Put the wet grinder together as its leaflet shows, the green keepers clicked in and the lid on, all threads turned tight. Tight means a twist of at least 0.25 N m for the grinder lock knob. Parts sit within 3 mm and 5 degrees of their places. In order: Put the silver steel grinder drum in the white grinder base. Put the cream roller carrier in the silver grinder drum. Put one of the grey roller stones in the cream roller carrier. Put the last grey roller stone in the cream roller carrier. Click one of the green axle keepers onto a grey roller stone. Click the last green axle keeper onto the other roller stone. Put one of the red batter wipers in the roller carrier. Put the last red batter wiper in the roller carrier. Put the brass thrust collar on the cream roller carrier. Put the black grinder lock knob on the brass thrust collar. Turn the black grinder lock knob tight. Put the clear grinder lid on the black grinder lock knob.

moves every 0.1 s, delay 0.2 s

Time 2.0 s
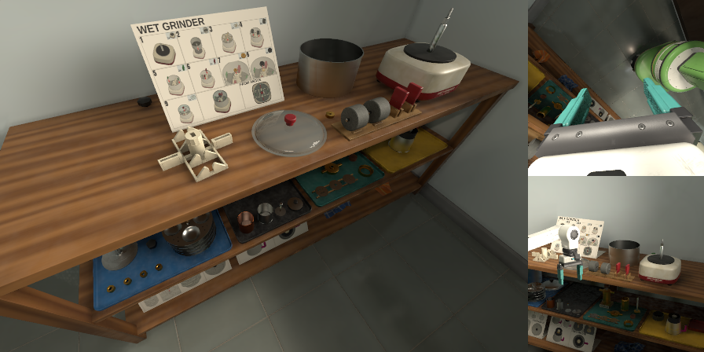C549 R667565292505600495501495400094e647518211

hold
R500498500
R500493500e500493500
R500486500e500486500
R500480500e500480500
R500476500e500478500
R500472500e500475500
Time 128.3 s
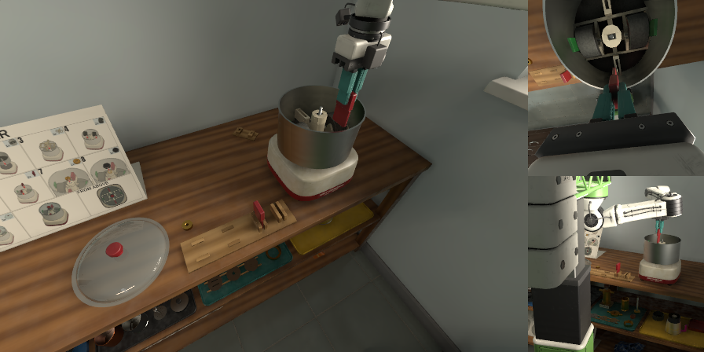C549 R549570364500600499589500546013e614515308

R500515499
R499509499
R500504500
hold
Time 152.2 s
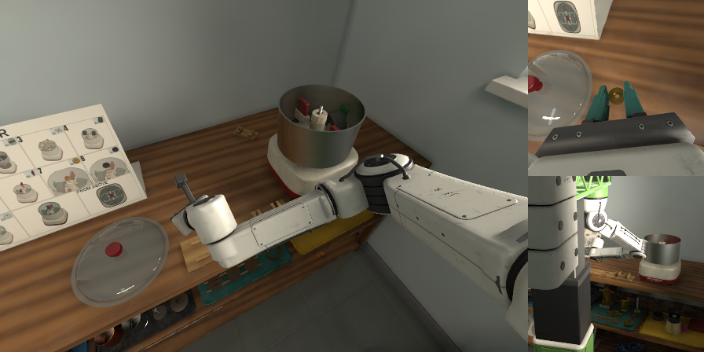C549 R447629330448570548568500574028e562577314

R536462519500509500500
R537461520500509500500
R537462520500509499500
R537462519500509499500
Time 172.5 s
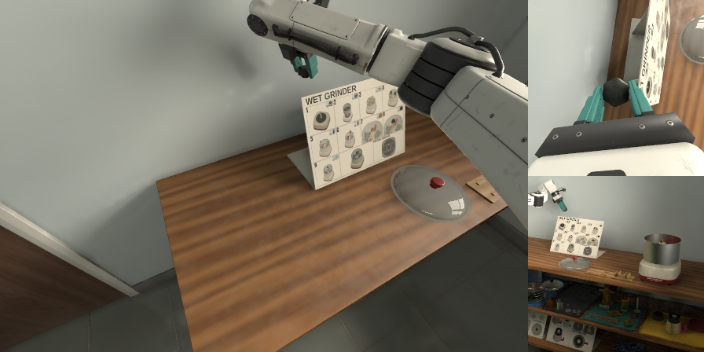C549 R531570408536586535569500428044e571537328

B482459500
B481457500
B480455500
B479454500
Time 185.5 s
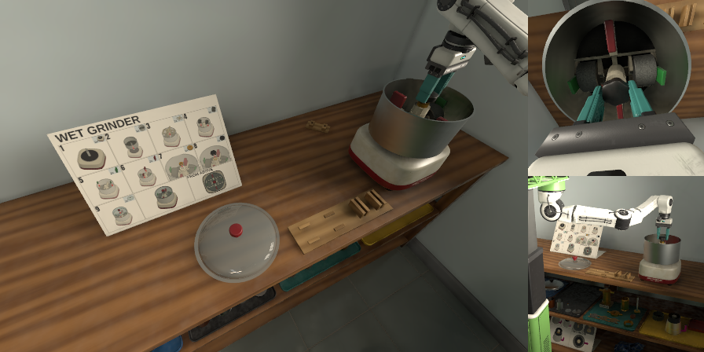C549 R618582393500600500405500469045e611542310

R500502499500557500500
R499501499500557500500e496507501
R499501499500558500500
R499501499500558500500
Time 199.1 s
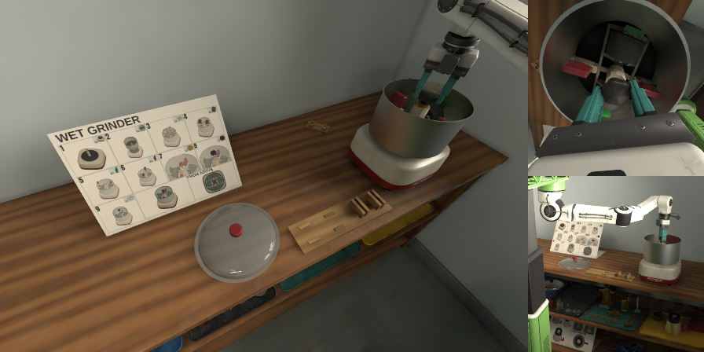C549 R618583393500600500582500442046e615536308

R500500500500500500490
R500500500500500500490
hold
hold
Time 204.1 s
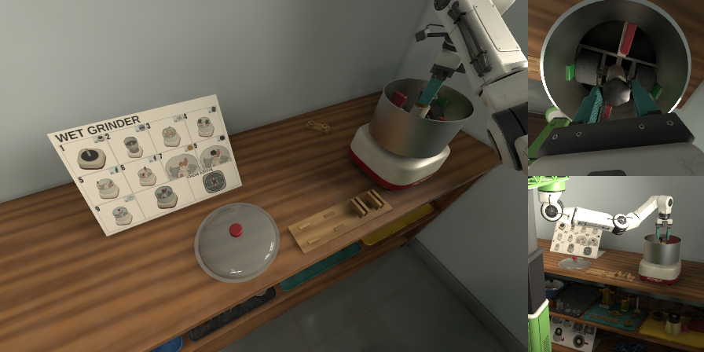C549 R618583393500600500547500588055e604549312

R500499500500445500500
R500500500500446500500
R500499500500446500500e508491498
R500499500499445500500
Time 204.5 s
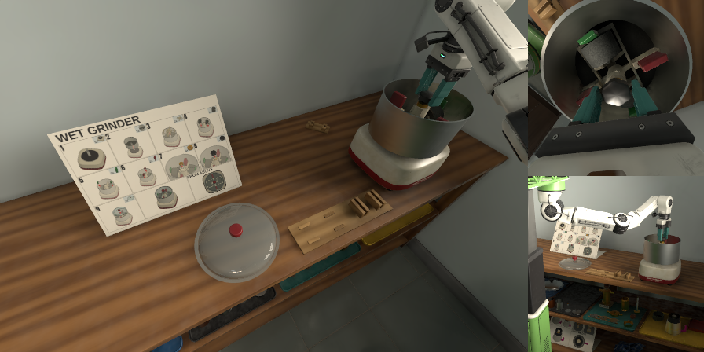C549 R618583393500600500469500595055e608547311

R500499500500445500500
R499500500500445501500
R500499499500446500500e507492497
R500499499500446500500
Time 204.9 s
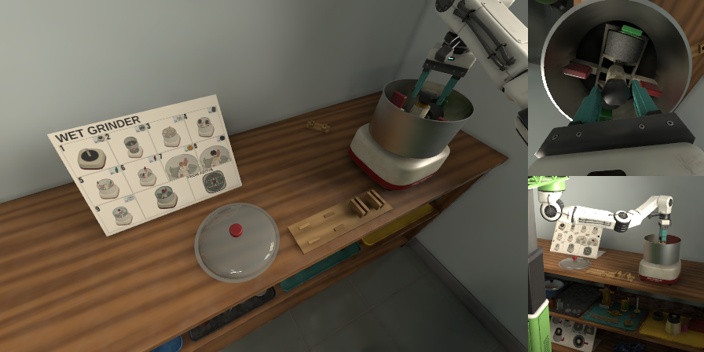C549 R618583393500600500411500545055e610544310

R501500499500445500500
R500500500500445500500
R500500500500445500500e503493500
R500499500500445500500
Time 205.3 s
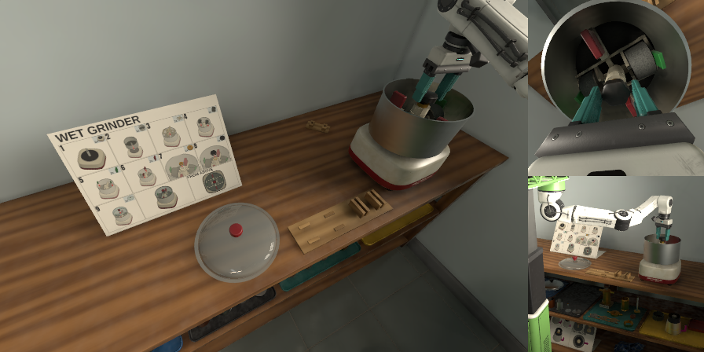C549 R618583393500600500405500468055e612541309

R500499500500446500500
R500500500500446500500e503493499
R500500500500445500500
R501499499500445500500
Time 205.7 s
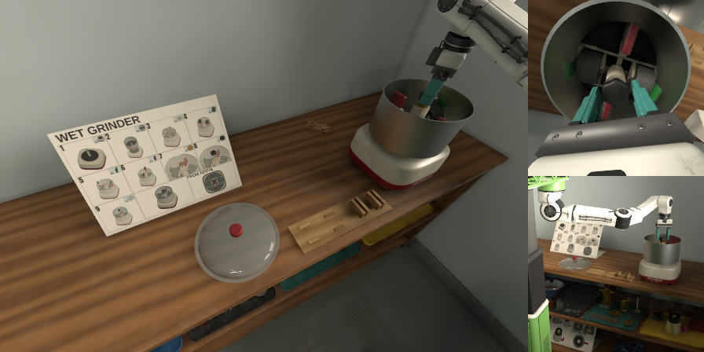C549 R618583393500600500456500410055e613538309

R500499500500445500500
R500499500501445500500e504494499
R500500500501445500500
R500500499500446500500
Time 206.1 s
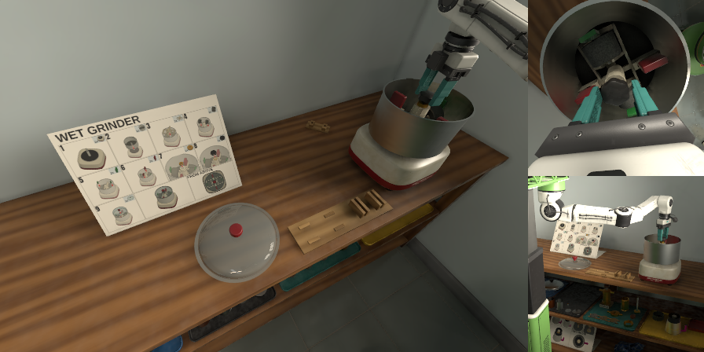C549 R618583393500600500534500406055e614536308

R499500500500457500500
R499499500500478500500
R500499500
hold
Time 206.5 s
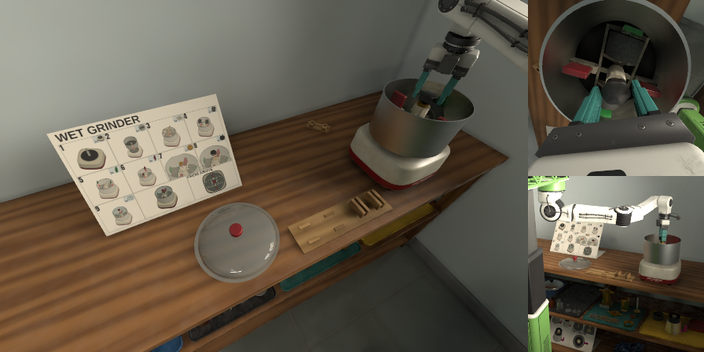C549 R618583393500600500585500448055e615535308

R500500500500500500460
R500500500500500500460
R500500500500500500460
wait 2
R500499500500501500460
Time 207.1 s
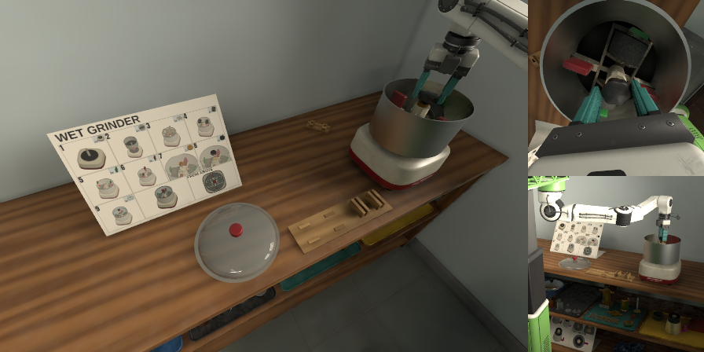C549 R618583393500600500586500449053e615535308

R500499500500500500490
R500499500500500500490
R500499500500500500490
hold
hold
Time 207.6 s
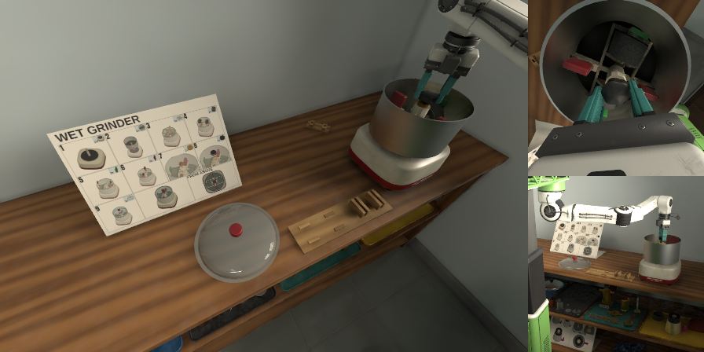C549 R618583393500600500586500449045e615535308

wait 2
R500499500500522500500e501497498
R500499500500544500500
R500499500500554500500
R500499500500555500500
R500499500500555500500
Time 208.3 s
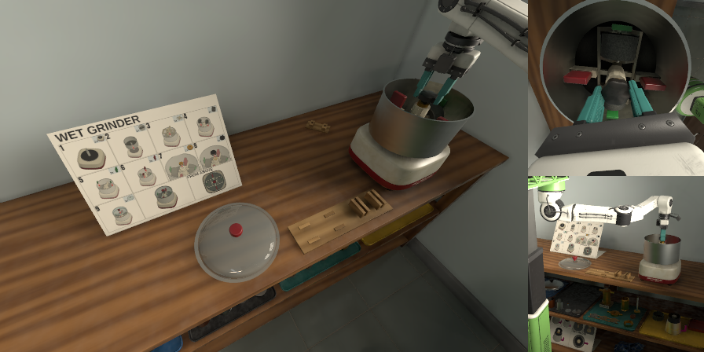C549 R618583393500600500551500414045e615536308

R500499500500555500500e498504500
R500499499500555500500
R500499499500555500500
R500499499500555500500e499504500
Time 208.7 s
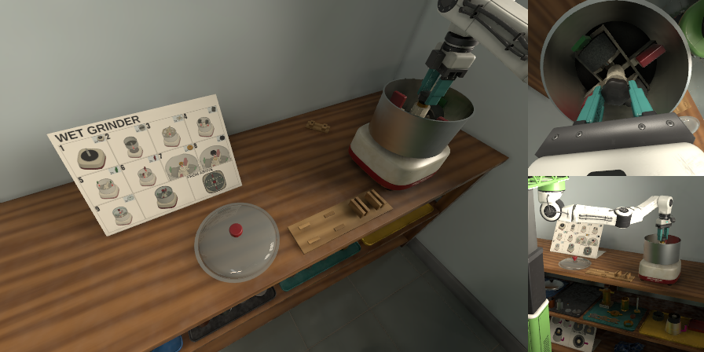C549 R618583393500600500474500403045e614538308

R500499499500555500500
R500499499500555500500
R500499499500555500500
R500499499500555500500e498505500
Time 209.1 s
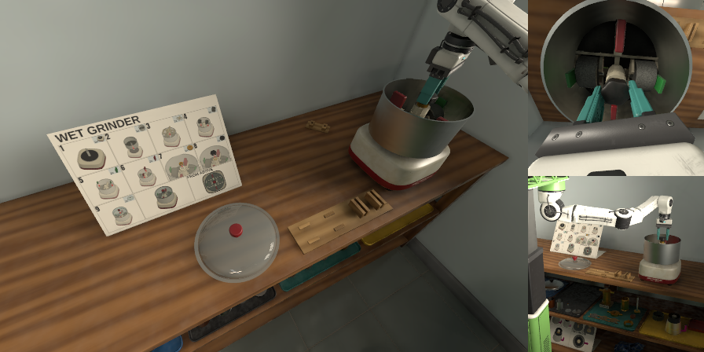C549 R618583393500600500413500451045e612541309

R500499499500555500500
R500499499500555500500
R500499499500555500500
R499499499500554500500e496505503
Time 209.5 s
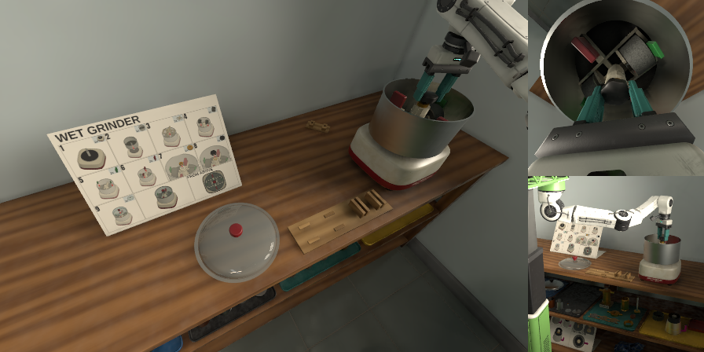C549 R618583393500600500404500528045e611543310

R499499499500554500500
R499498499500555500500
R499498499500555500500e494507502
R499498499500555500500
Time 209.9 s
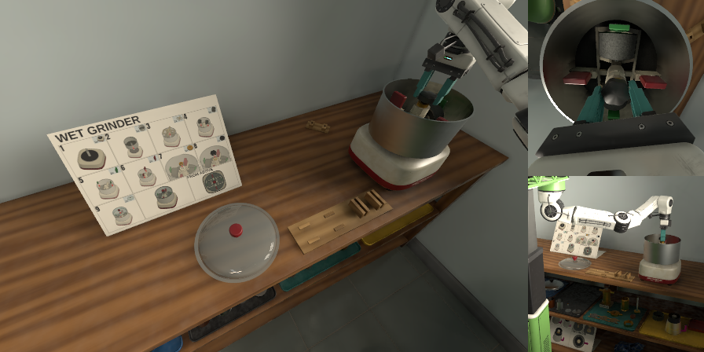C549 R618583393500600500453500588045e608546311

R499498499500555500500
R499498499500555500500e493505503
R499498499500554501500
R499498500500554501500
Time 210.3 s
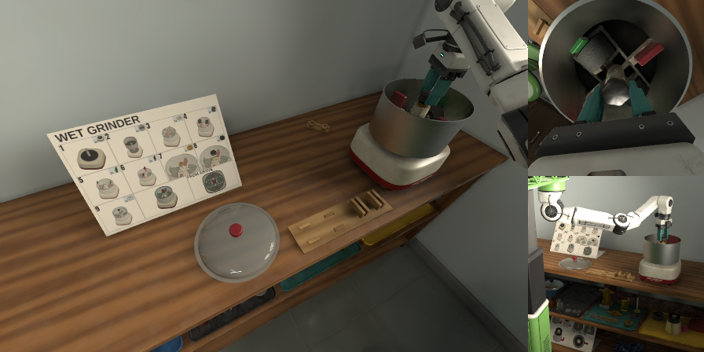C549 R618583393500600500530500595045e605549312

R499498500500551500500e493504502
R499498500500533500500
R499498500500513500500
hold
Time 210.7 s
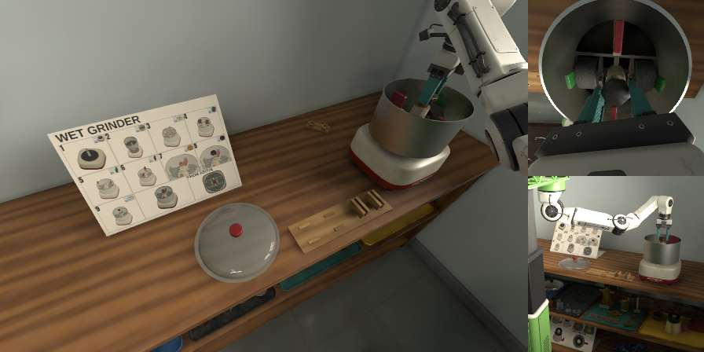C549 R618583393500600500583500556045e603550313

hold
R499498500500500500510
R499498500500500500509
hold
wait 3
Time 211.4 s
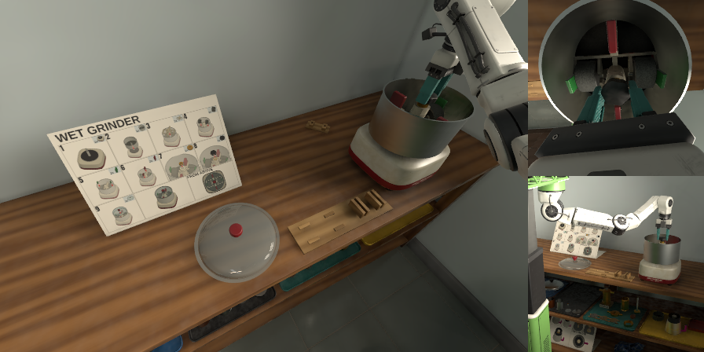C549 R618583393500600500584500554046e603550313

R501500499500496500500
R501500499500477500500
R500500500500456500500
R500500500500445500500
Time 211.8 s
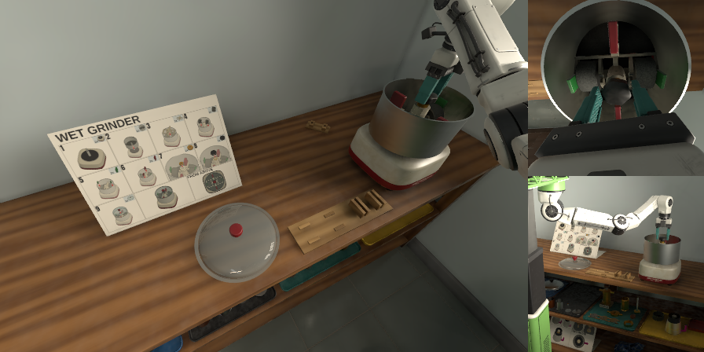C549 R618582393500600500581500559054e603550313

R500500499500443500500e511493496
R501500499500443500500
R500499500500443500500
R500500500500443500500
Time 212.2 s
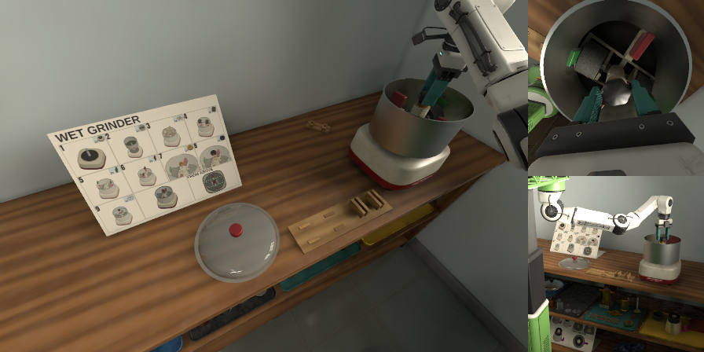C549 R618583393500600500516500599054e607548311

R500499500500443500500e508491497
R500499500500444500500
R500499500500444500500
R499500500500443500500
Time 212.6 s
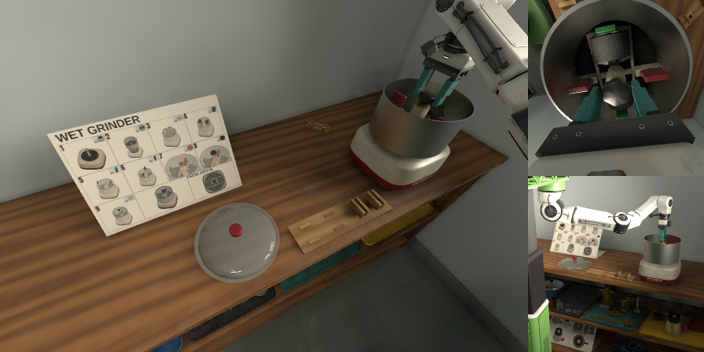C549 R618583393500600500438500578054e610545310

R500499500500443500500e506491498
R500499500500443500500
R501499499500443500500
R500499499500443500500
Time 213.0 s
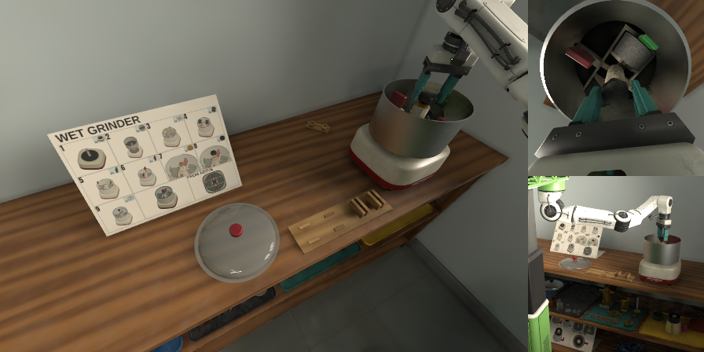C549 R618583393500600500400500508054e612542309

R500500500500443500500e504491499
R500500500500443500500
R501499500500443500500
R500499500500443500500
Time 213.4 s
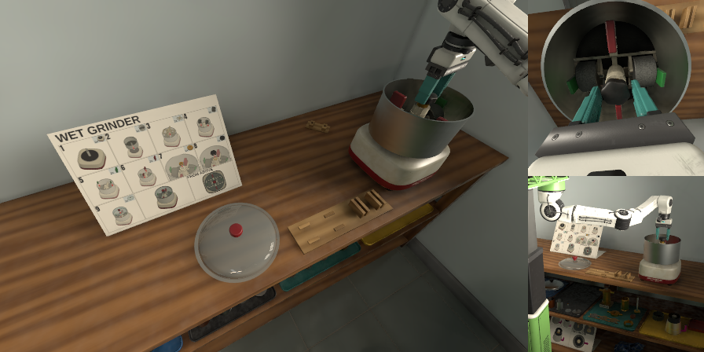C549 R618583393500600500427500432054e613539308

R499500500500443500500e503492499
R500500499500443500500
R501499500500444500500
R500500500500443500500
